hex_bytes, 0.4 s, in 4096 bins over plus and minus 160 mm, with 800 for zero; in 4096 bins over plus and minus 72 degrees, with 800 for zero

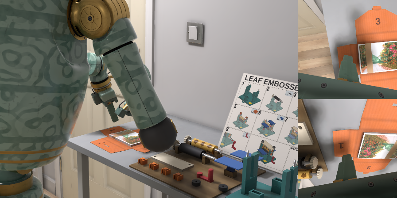R 7 508 1411, 21 94 27, -82 3 57, 0. L -116 508 1564, 30 94 15, 36 4 -93, 0. Camera 558, 0 27 96, 100 -1 0

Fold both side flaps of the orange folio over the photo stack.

89F663841800800800FFF7826A7857800800800FF8
